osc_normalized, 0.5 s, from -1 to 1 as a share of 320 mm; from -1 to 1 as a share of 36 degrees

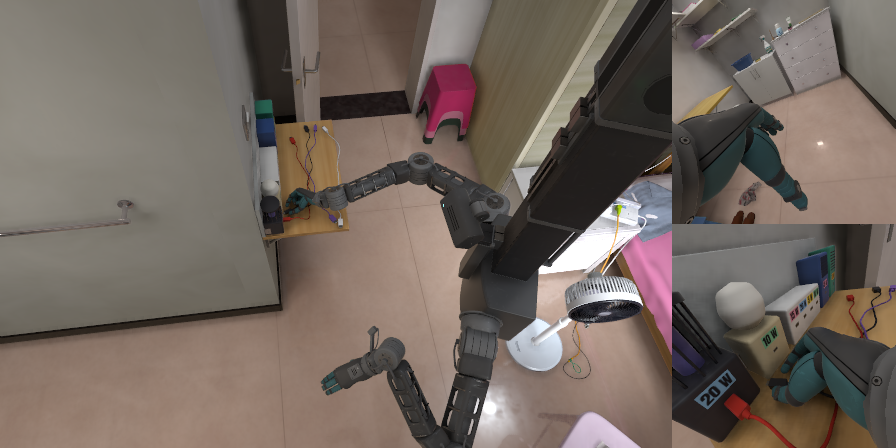R 779 -158 818, 57 48 -67, 64 -77 -1, 13, tips 15 27 124, 15 67 125, 6 44 74, -10 40 66. L 415 422 899, 17 -1 -99, -74 -66 -12, 96, tips 15 12 123, 21 -106 124, 4 -106 125, -13 -107 122. Base. Camera 371 719 2357, 12 -48 -87, -96 -27 1

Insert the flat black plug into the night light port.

[0.000, 0.001, -0.014, 0.000, 0.000, 0.000, 0.82, -0.003, 0.012, 0.000, 0.002, -0.016, 0.000, 0.000, 0.000, 0.000, 0.000, 0.000, 0.000, 0.000, 0.000, 0.000, 0.000, 0.000, 0.000, -1.00, 0.000, 0.000, 0.000, 0.000, 0.000, 0.000, 0.000, 0.000, 0.000, 0.000, 0.000, 0.000, 0.000, 0.000, 0.000]
